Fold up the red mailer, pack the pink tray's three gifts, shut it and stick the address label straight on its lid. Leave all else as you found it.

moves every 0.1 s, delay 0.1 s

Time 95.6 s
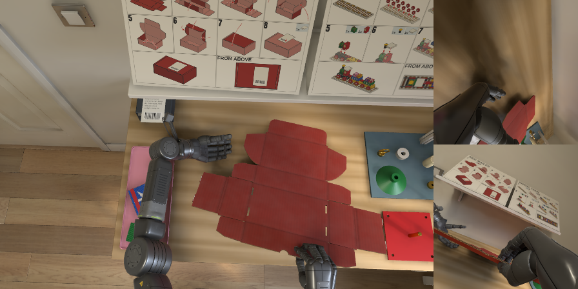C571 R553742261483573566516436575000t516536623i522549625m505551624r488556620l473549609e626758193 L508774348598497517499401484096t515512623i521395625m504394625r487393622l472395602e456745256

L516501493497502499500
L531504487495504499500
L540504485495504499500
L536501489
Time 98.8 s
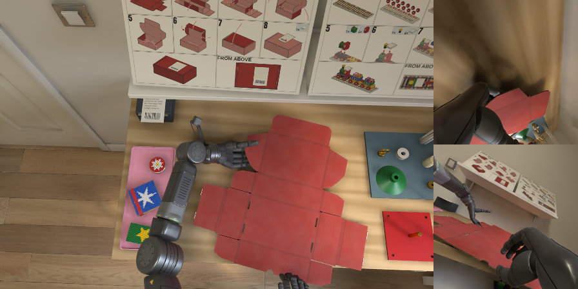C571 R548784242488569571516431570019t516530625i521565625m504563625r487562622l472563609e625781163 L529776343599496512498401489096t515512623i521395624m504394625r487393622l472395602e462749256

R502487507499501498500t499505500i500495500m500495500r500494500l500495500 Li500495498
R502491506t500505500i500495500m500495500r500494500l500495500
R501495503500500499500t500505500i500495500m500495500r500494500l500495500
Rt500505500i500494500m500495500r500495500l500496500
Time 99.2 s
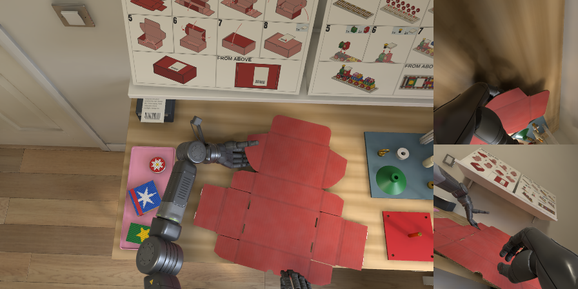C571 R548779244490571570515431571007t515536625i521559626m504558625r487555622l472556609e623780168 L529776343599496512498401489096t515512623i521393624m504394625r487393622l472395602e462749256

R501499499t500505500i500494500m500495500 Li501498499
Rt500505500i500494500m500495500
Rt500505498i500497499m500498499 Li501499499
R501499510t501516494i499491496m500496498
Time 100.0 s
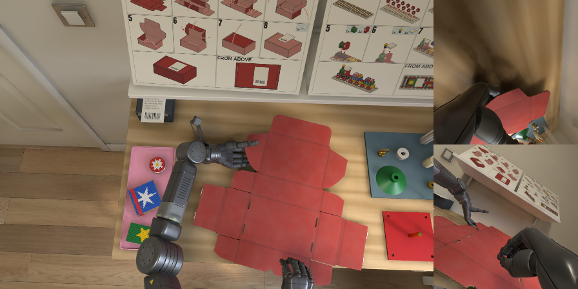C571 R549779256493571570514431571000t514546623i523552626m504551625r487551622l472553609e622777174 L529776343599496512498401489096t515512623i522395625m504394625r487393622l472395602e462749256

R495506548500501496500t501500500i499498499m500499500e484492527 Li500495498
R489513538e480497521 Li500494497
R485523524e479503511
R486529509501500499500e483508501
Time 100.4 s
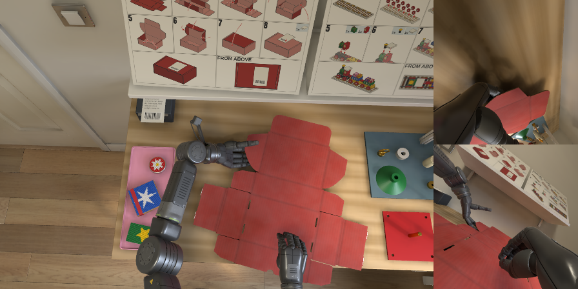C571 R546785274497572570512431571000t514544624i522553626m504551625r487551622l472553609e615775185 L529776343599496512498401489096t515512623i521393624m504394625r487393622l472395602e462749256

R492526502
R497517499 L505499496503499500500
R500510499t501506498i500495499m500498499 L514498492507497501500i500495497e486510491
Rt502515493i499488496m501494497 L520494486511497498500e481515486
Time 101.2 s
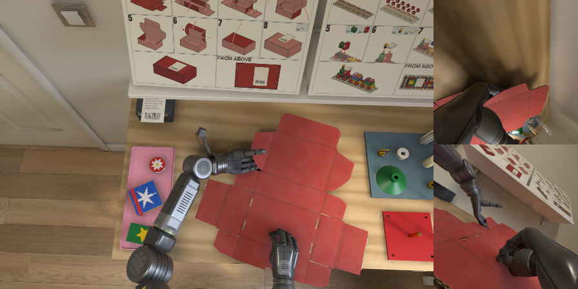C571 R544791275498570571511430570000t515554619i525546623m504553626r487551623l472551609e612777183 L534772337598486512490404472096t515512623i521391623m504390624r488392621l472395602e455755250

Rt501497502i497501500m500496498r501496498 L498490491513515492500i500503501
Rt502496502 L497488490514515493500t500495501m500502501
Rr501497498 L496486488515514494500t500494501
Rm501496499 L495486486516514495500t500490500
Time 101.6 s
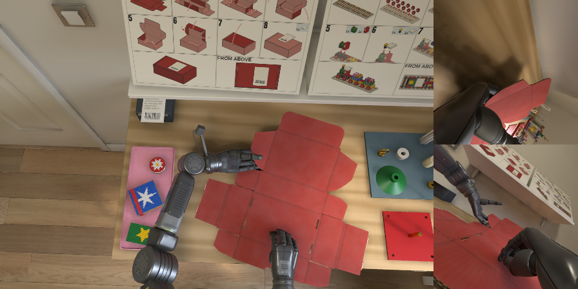C571 R544791275498570571510429570000t513553620i522549624m503553626r487551623l472549609e612777184 L533769333597476491474412460096t515507624i521393624m505392625r488392621l473396603e458757250

Rt502493502i500501500m501497499r501497499 L495486485516513495500t500489500
Rt501493502i500501501r500498499 L496488484517512496500t500497500i500507502l499500500
Rt501493502 L496490482518511497500t500497501i500511503m499505501r500503501
Rt500493502i501502502 L496491481519510498500t500490502i500515504m499508501r500504501
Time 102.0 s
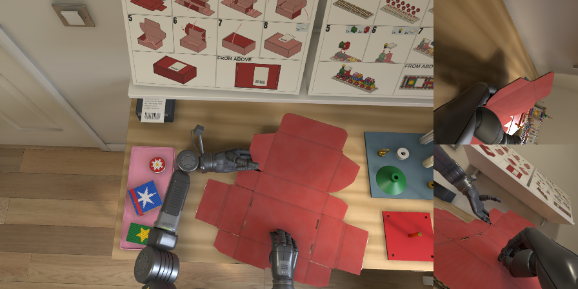C571 R544791275498570571510430570000t513552620i522549624m503553626r487551622l472549609e612777183 L531765327592476470463424446090t515498625i521394624m505392625r488392621l472396603e459757251

L496493479519510498500t501477501i499519504m500510501r500505501
Rt500493501i501503501 L495496478519509498500t501474499i499519503m500509501r500504501l499500500
Rt499493502i501503501 L495499477519509498500t501478497i499518501m500511500r500503501
Rt499493501 L495500477520507499500t499513498i500505498m500513499r500517499l500512505
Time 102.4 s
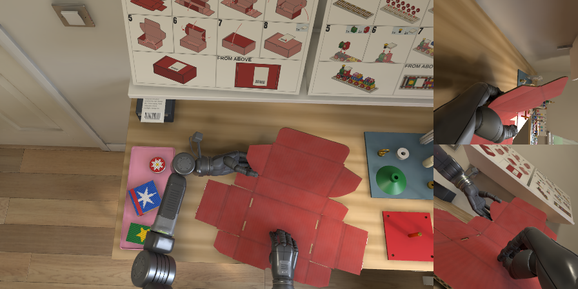C571 R544791275498570571511430570000t513551619i523548625m503552625r487550622l472549609e612777183 L528763320587483455454441434053t516475626i522410628m504403626r488397623l472397603e457759249

Rt498493501i502504501m500498500 L495501476520506500500l500514506
Ri502504501 L494501477521505500500i499501496l500512505e483508486
L495504477521504501500m500504500r499505500l500506502
Ri502505502 L496507478521502501500i500501500r499504500
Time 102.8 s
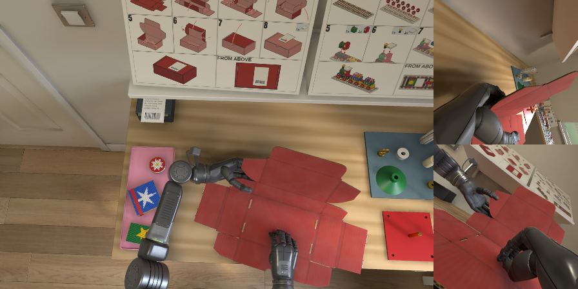C571 R544791275497570571511430570000t514550618i524548625m503551625r487549621l472549609e612777183 L526764311584496445449461424061t515490624i521415624m504412625r488412621l472410609e452763244

Rt497494502 L497508478520500502500m499504500r499504500
Rm501499500 L497509478520500502500
Ri499499500 L497509479520501503500r500504500
Ri498498499 L497508479520501503500
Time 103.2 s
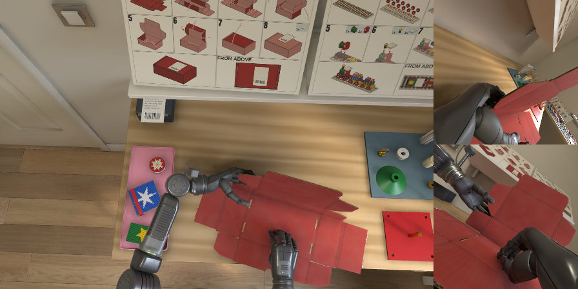C571 R544791275498570571511430570000t513546619i525553627m504551625r487549621l472549609e612777183 L525768302583515447449485415061t515492624i521415625m504415625r487413621l472412609e445768235

Rt499501500i498496499m500498500 L497508479520501504500
Rt499502501i498497499 L496509479520502505500
Rt500502501 L496510478519504506500
Rt501502501i498498499 L495511478517505506500
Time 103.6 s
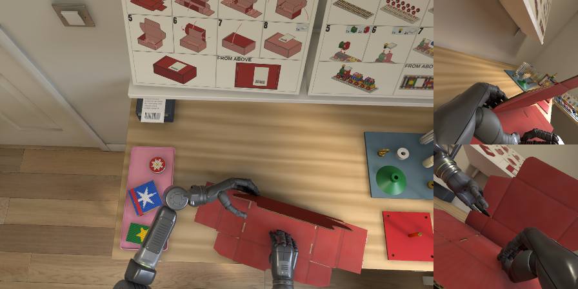C571 R544791275498570571511430570000t513547620i523551626m503551625r487549621l472549609e612777183 L523772295581534452447505415061t515492624i521415625m504416625r488414621l472412609e440770228

L495512478515506505500m500501499r499503500
L497507488
Rt501502500 L502498504496499499500m501499500r499504500
Rt502502501i499496498 L506490518486495496500
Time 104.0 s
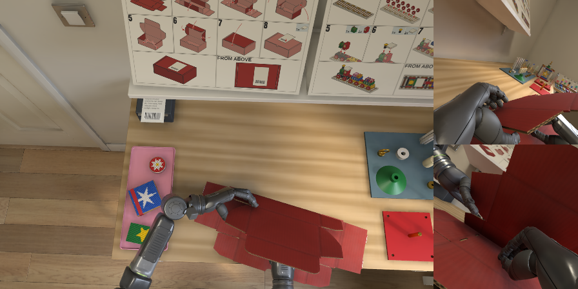C571 R544791275498570571511430570000t513547621i522552626m503552625r487549621l472549609e612777183 L521776290577543453443514419060t515492624i521415625m504417625r487414622l472412609e437771224

L507488524481493495500
Rt501498501i499497499m501498499 L506489523480494496500m500499500
Ri499497499 L505490520479495496500
L505491518479497497500r500501500
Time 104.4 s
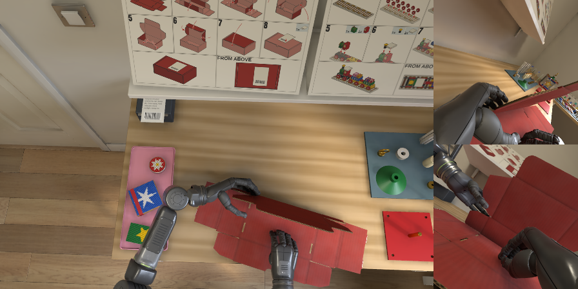C571 R544791275498570571511430570000t513548621i522553626m504552626r487549621l472549609e612777183 L524770299583524450450494414061t515492624i521415625m504415625r487416622l472412609e442769231

Rt501501500i499495498m500497499 L505493517480497498500
L505495518480497498500
L506498519480497498500r501500500
Rt502502501i499495498 L505499516484497498500
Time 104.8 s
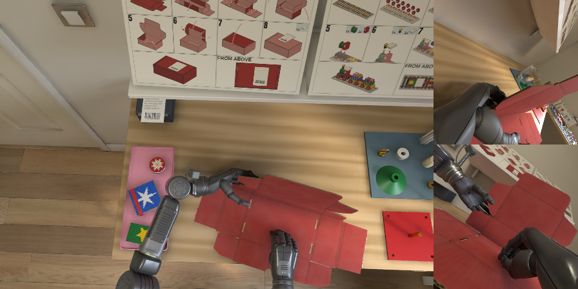C571 R544791275498571571511430570000t513548621i522553626m504552626r487549621l472549609e612777184 L526768305585510449452475416061t515492624i521415625m504415625r487416622l472412609e445768235

R502504500499500501500 L503499509491498499500
hold
Lr500499500
L501499499
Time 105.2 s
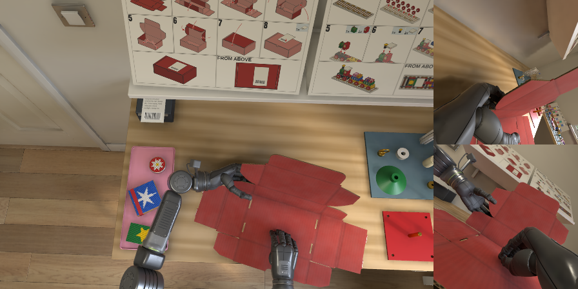C571 R544791275497571571511430570000t513549622i522554626m503553626r487550621l472549609e612777183 L527768309586502450454466418061t515492624i521415625m504415625r488415622l472412609e448766239

hold
hold
L501500500
hold
hold
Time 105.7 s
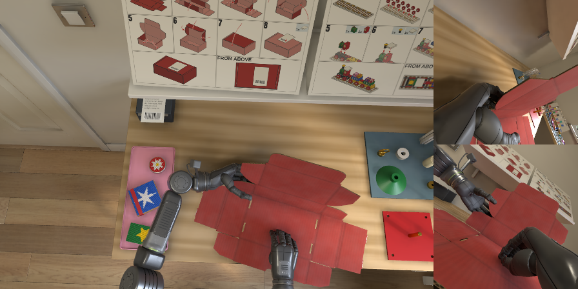C571 R544791275497571571511430570000t513549622i522554626m503553626r487550621l472549609e612777183 L527768309587503450454466418061t515492624i521415625m504415625r488414621l472412609e448766239

hold
L503500508492499500500
L505500516485498499500
L507500522480497498500
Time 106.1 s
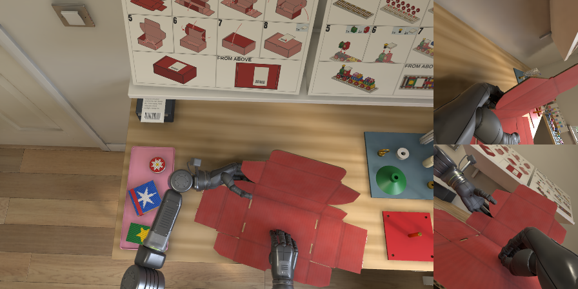C571 R544791275497571571511430570000t513549622i522554626m503553626r487550621l472549609e612777183 L527768312587498451454459421061t515492624i521415625m504415625r488414621l472412609e451765241

L507500522480496499500
L506500520480494500500
L501499516482492502500t500502500i500497500m500498500r500498500l500498500e500490508
L481497514489488505500t500504500i500496500m500496500r500496500l501499500
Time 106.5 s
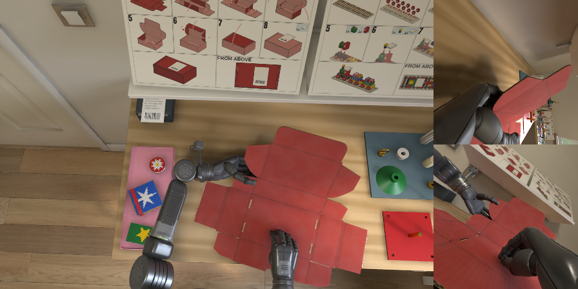C571 R544791275497571571511430570000t513549622i522554626m503553626r487549621l472549609e612777183 L530768319590486458458442430061t515492624i521415625m504415625r488414622l472412609e455763245

L460494513497485507500l501499500
L449494510502482509500l500498499
R502503499 L451492508504482510500
R502499499 L457491505505483511500
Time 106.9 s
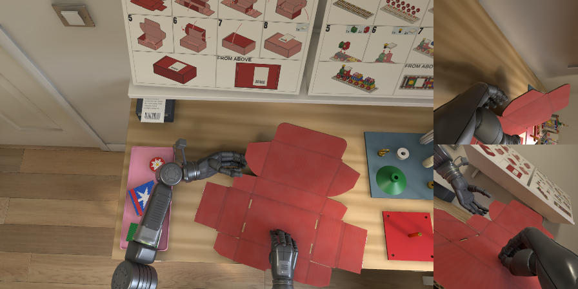C571 R544791275498571571511430570000t513549622i522554626m503553626r487549621l472549609e612777183 L515767325597493478479436427069t515495624i521411625m504411625r488410622l473410609e445760242

R502493499 L464491502506484511500
R502488500 L476493495511489510500l499497499
R502482500t502500500r500501500l500503500 L487495490515495509500
R507473502t502494501i499499499m500502499r500506501l499505500e508490509 L494498487518502507500
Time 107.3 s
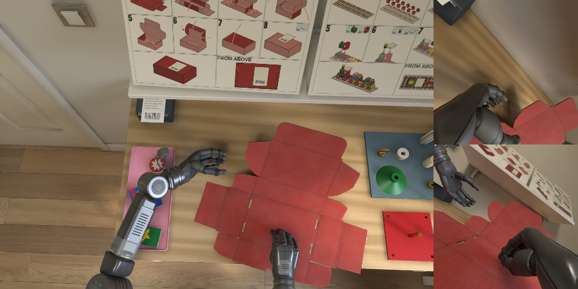C571 R544789275497571570511430571000t513549622i522554626m503553626r487549621l473549609e612776184 L503765326600508496501443418069t515495624i521411625m504411625r488410622l473411609e430755234

R512465501t502483502i500511500m500511499r500511500l499516501e513487509 L496499488519506505500
R513472485501499503500t502476502i500514500m500515499r500520500l499518500e517494497 L497500489519508503500
R509487464502499505500t501478502i500514500m501514500r500516500e517506480 L498499490519510502500
R504498449502499506500m501509500l501508499e515513469 L498499490518511502500
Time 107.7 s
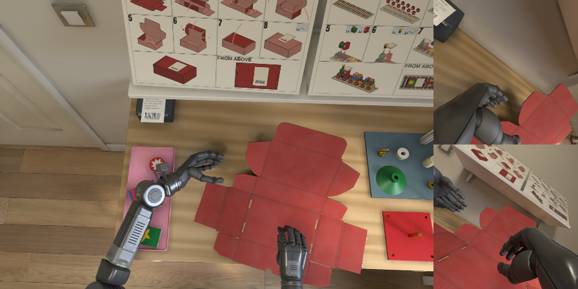C571 R548778272495571571512430571018t515531624i522565626m503564625r487564621l472566610e617773186 L501765322598516492498465406069t515495624i521411625m504411625r488410622l473411609e427757229

R501499445502499506500t500495500r500504500l501505500e511514467 L498499490518511502500
R500500446502499506500e509513467 L497500491518511502500
R500504448502499505500e508512467 L497500492517512502500
R502516459e507510468 L498499492517512501500
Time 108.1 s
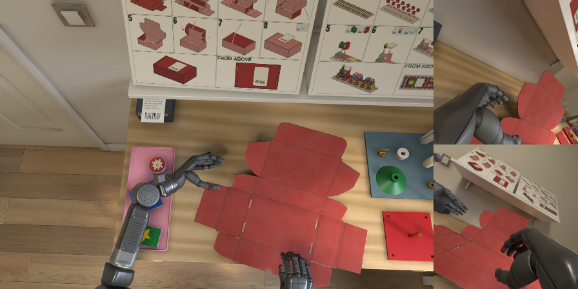C571 R548778252489568572517429569032t515524625i521570626m504571625r487571622l473572609e622778173 L500766318596522482484488402069t515495624i521411625m504411625r488410622l473411609e430762227

R503528471e506508472 L499499492517513501500
R503525485500500501500 L499500491517513502500
L499499492517512502500
L499499492517512502500
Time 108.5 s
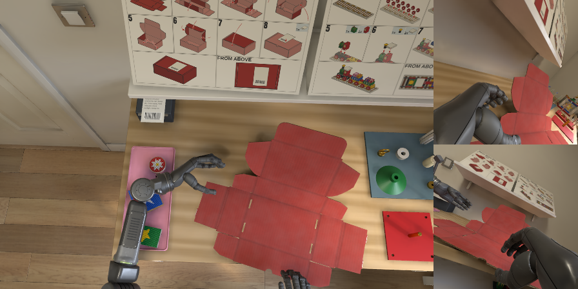C571 R549786242487567573518429568032t515523624i521570626m504571625r487571622l473573609e625781162 L499766315591529472468509406069t515495624i521411625m504411625r488410622l473411609e435765229

L499500492517513502500
L499499492517513502500
L499499492517513502500
L499499491517512502500
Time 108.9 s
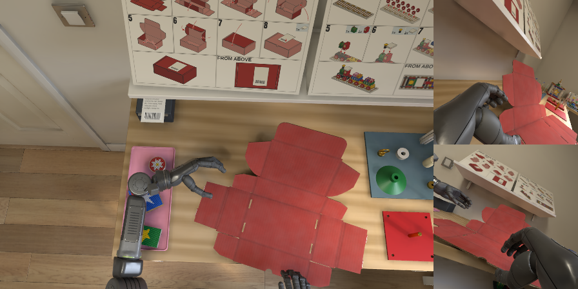C571 R549787242487567573518429568032t515523624i521570626m504571625r487571622l473573609e625781162 L498767311585538465453529417069t515495624i521411625m504411625r488410622l473411609e438765232

L499500491516512503500
L499500491517512503500
L499500491517513503500
L499500491517512503500
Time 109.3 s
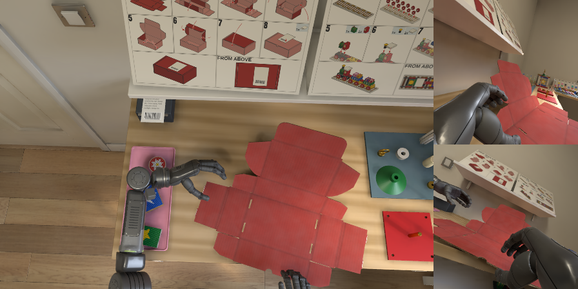C571 R549787242487567573518429568032t515523624i521570626m504571625r487571622l473573609e625781162 L497767308578550462439544434069t515495624i521411625m504411625r488410622l473411609e441764236

L499500491517512503500
L499500490517511504500
L499500490518510504500
L499501490519509504500
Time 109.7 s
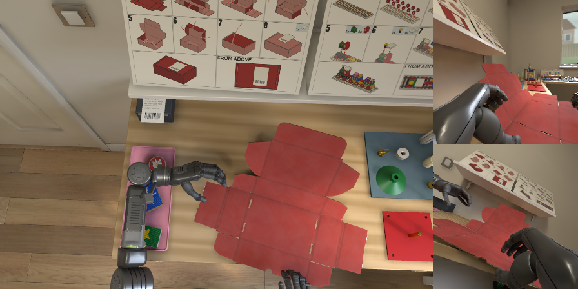C571 R549787243487567573518429568032t515523624i521570626m504571625r487571622l473573609e625781162 L496769305568563464427554458069t515495624i521411625m504411625r488410622l473411609e442762239

L501502490519507505500e493497497
L507502489517506509500
L515503488515505512500
L524503487513504515500
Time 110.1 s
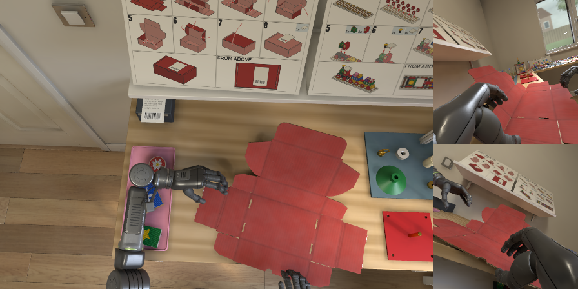C571 R549787242487567573518429568032t515523624i521570626m504571625r487571622l473573609e625781162 L498770301558577474419554478069t515495624i521411625m504411625r488410622l473411609e440761237

L529504487511503517500
L533504487509503519500
L535504487509503519500
L538504487509503518500
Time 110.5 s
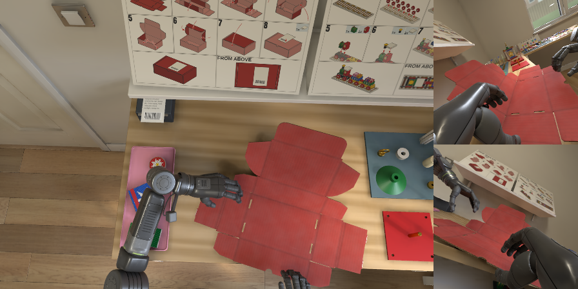C571 R549787242487567573518429568032t515523624i521570626m504571625r487571622l473573609e625781162 L509773297536592484407535488069t515495624i521411625m504411625r488410622l473411609e440760238

L541505487510504518500
L544507486510505517500
L548508486511506516500
L553510485512507515500
